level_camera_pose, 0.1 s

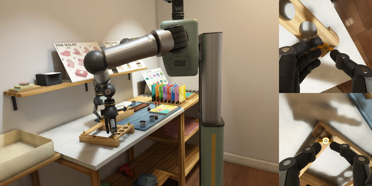R -280 465 1447, 0 100 0, 95 0 30, 14, tips 0 -17 145, 23 103 129, 0 15 147, -23 103 129. L -179 468 1181, 1 100 0, 29 0 -96, 15, tips 0 17 145, 23 -16 147, 0 -15 147, -23 -16 147. Base. Camera 560, -1 21 98, 100 6 0
R430616612500600500595500530014t500500500i500500500m500500500r500500500 L455617545501600500529500404015t500500500i500500500m500500500r500500500 B500500500

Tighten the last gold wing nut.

R430617612500600500572500569014 L455618545500600500568500427015m500500499
